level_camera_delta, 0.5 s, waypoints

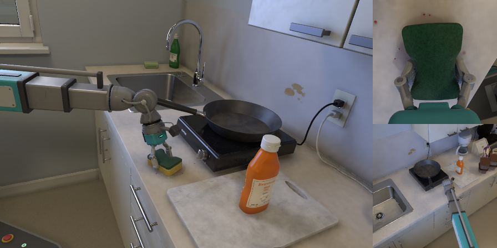R -26 483 678, 34 90 -26, -62 0 -78, 51. Camera 1408, 4 45 89, 100 -9 0

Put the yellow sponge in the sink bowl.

R457500534500500500498
